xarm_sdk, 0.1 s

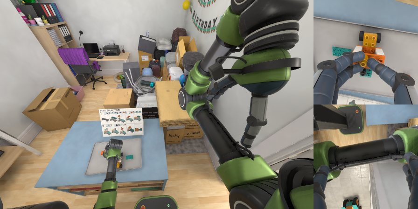R 275 -200 1592, 0 0 -100, 100 0 0, 126, tips 0 -75 146, 12 74 147, -12 74 147. L 432 295 908, 1 -6 -100, -10 99 -6, 3, tips 0 10 144, 12 -10 145, -12 -10 146. Base. Camera 114 -7 1794, 71 -6 -70, -8 -100 0
right.set_servo_cartesian([275.1, -200.0, 1591.6, -179.8, 0.0, 90.0])
right.set_gripper_position(850)
right.move_thumb(0.0, -74.8, 145.6)
right.move_index(11.5, 73.6, 146.7)
right.move_middle(-11.5, 73.6, 146.7)
left.set_servo_cartesian([432.3, 294.6, 907.7, -176.8, 0.5, -174.2])
left.set_gripper_position(21)
left.move_thumb(0.0, 10.0, 144.1)
left.move_index(11.5, -10.1, 145.1)
left.move_middle(-11.5, -10.2, 145.5)
base.move(0.0, 0.0, 0.0)

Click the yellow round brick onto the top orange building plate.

right.set_servo_cartesian([275.7, -199.3, 1591.8, -179.8, 0.0, 90.0])
left.set_servo_cartesian([431.3, 294.7, 907.1, -176.8, 0.2, -174.2])
left.set_gripper_position(0)
left.move_thumb(0.0, 9.0, 144.1)
left.move_index(11.5, -9.1, 145.1)
left.move_middle(-11.5, -9.2, 145.5)
base.move(0.0, -0.1, 0.0)
